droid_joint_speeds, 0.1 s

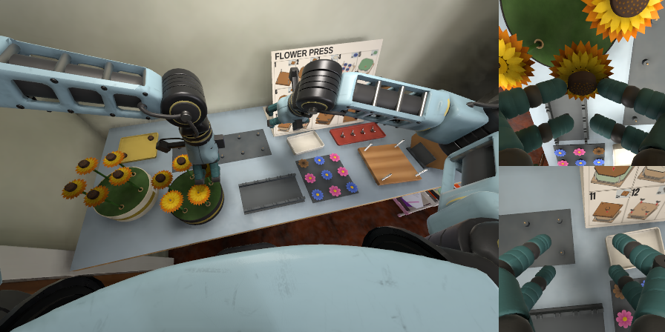R joints 80 56 -77 129 -123 87 -18, 488 -171 182, 55 -1 -84, -2 -100 0, 58, tips 19 -37 131, 19 37 131, -19 37 131, -19 -37 131. L joints 123 27 -117 121 -69 68 82, 358 60 156, 0 0 -100, 100 -1 0, 23, tips 19 20 109, 19 -20 108, -19 -15 106, -19 15 106. Torso joints 666. Base. Camera 120 -10 550, 50 -7 -86, -14 -99 0

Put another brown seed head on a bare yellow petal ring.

[0.00, 0.00, 0.00, 0.00, 0.00, 0.00, 0.00, 0.48, 0.000, 0.000, 0.000, 0.000, 0.000, 0.000, 0.000, 0.000, 0.000, 0.000, 0.000, 0.000, 0.07, 0.04, 0.07, 0.03, 0.09, 0.08, -0.01, 0.79, 0.000, 0.000, 0.000, 0.000, 0.000, 0.000, 0.000, -0.016, 0.010, 0.000, 0.016, 0.010, 0.000, 0.000, 0.000, 0.00]
